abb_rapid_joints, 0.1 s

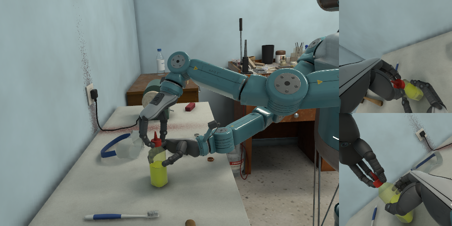R joints 57 -20 -43 39 -64 -27 169, 714 148 76, 60 78 -16, 79 -61 3, 38, tips 15 19 124, 21 72 125, 4 72 125. L joints 90 -3 -44 37 10 -93 65, 717 154 142, 0 1 -100, -73 -68 0, 25, tips 14 -23 125, 24 -63 126, 7 -64 126. Torso joints 248. Camera 625 863 453, 6 -95 -31, -100 -4 -7
T_ROB_R: MoveAbsJ [57.3,-19.7,-43.2,39.1,-64.2,-27.0,169.0], vmax, fine, tool0;
T_ROB_R: g_MoveTo 38.0;
T_ROB_R: Set_thumb [15.0,18.7,124.4];
T_ROB_R: Set_index [21.5,71.8,125.4];
T_ROB_R: Set_middle [3.9,71.7,125.2];
T_ROB_L: MoveAbsJ [90.2,-2.8,-44.3,37.2,10.4,-93.3,65.2], vmax, fine, tool0;
T_ROB_L: g_MoveTo 25.1;
T_ROB_L: Set_thumb [14.4,-23.4,124.8];
T_ROB_L: Set_index [24.2,-63.3,125.9];
T_ROB_L: Set_middle [6.6,-63.7,126.0];
Set_torso [248.5];

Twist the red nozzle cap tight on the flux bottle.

T_ROB_R: MoveAbsJ [57.4,-19.9,-43.2,38.7,-64.5,-27.0,169.4], vmax, fine, tool0;
T_ROB_R: g_MoveTo 23.6;
T_ROB_R: Set_thumb [19.0,47.7,116.4];
T_ROB_R: Set_index [20.2,52.5,120.3];
T_ROB_R: Set_middle [4.2,61.0,122.0];
T_ROB_L: MoveAbsJ [85.6,3.1,-43.2,49.7,14.6,-91.3,53.8], vmax, fine, tool0;
T_ROB_L: g_MoveTo 7.4;
T_ROB_L: Set_thumb [16.4,-43.4,119.8];
T_ROB_L: Set_index [23.2,-56.3,123.9];
T_ROB_L: Set_middle [5.6,-58.7,123.0];
